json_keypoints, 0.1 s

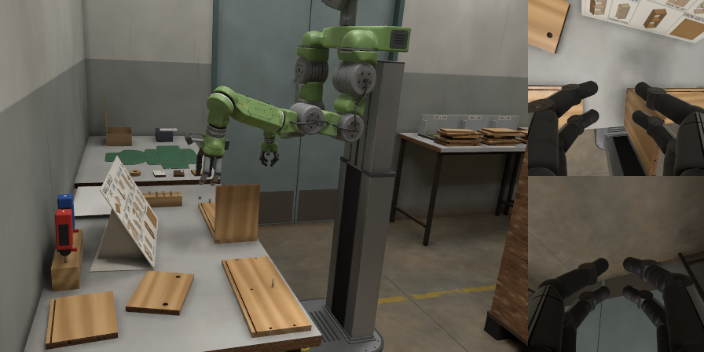R 78 -728 66, -15 -39 -91, 94 -34 -1, 15, tips 18 -15 147, 18 16 147, -18 15 147, -18 -15 147. L 594 259 286, 15 -21 -97, 5 -98 22, 39, tips 19 28 146, 18 -28 146, -18 -28 146, -18 28 147. Base. Camera 823 1655 704, -28 -92 -28, -96 27 6
{"right": {"points": [96.3, -681.2, 175.6, 61.9, -722.0, 66.6, 94.9, -733.9, 66.3], "thumb": [18.0, -15.3, 147.0], "index": [18.4, 15.8, 146.9], "middle": [-18.4, 14.9, 146.7], "ring": [-18.4, -15.4, 146.5]}, "left": {"points": [576.9, 284.3, 402.2, 595.8, 230.3, 292.6, 593.1, 288.2, 279.7], "thumb": [18.6, 27.7, 146.3], "index": [18.4, -27.7, 146.4], "middle": [-18.4, -27.8, 146.3], "ring": [-18.4, 27.7, 146.5]}, "base": [0.0, 0.0, 0.000]}

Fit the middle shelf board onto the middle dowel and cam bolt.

{"right": {"points": [96.0, -680.6, 176.2, 61.9, -721.4, 67.3, 94.7, -733.3, 67.0], "thumb": [18.0, -14.8, 146.2], "index": [18.4, 16.1, 147.2], "middle": [-18.4, 15.3, 146.8], "ring": [-18.4, -15.5, 146.5]}, "left": {"points": [576.8, 285.3, 401.9, 595.6, 231.0, 292.4, 592.9, 289.2, 279.3], "thumb": [18.6, 27.8, 146.2], "index": [18.4, -27.9, 147.1], "middle": [-18.4, -27.7, 146.3], "ring": [-18.4, 27.5, 146.6]}, "base": [36.3, 44.6, -0.001]}
